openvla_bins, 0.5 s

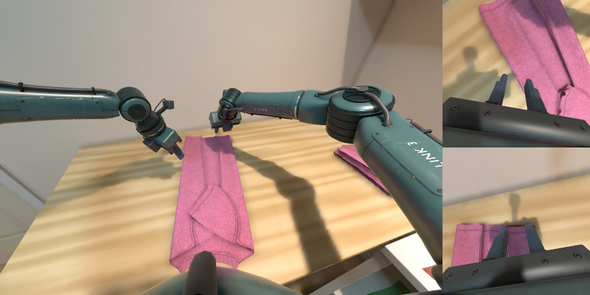R -1 -79 684, -16 30 94, 96 -19 22, 33. L -149 18 523, 22 54 81, 81 36 -46, 33. Base. Camera 1204, 0 -78 -63

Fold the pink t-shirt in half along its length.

140 129 131 127 116 118 76 128 89 188 150 106 95 77 128 128 128
